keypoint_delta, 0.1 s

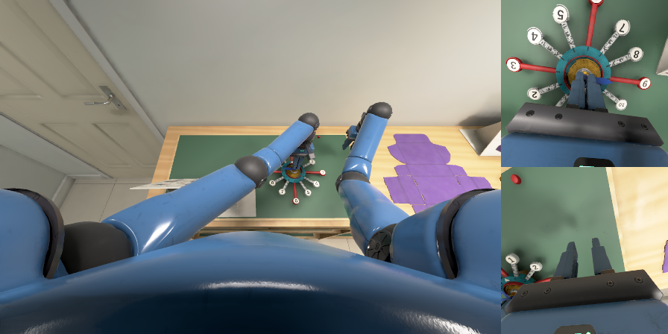R 486 680 480, 0 100 0, 98 0 -17, 28. L 216 687 379, -1 96 -29, -100 0 4, 8. Base. Head 0 62. Camera 789, 0 88 47, 100 0 0

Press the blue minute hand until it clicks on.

R501501502500500500500500500 L500502499494501501503501500 B500500500
